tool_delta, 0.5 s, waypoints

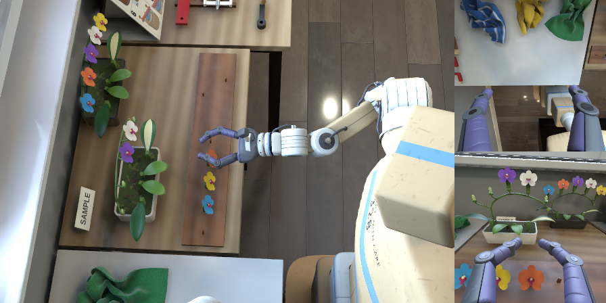R -137 1543 747, -97 21 7, 7 0 100, 27, tips 0 -22 146, 0 22 146. L -126 1275 144, 0 100 0, 3 0 100, 126, tips 0 75 146, 0 -74 147. Base. Camera 1664, -5 90 43, 100 5 0

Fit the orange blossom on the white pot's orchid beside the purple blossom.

R434506441503501500501t500500500i500500500 L500500501 B500500500
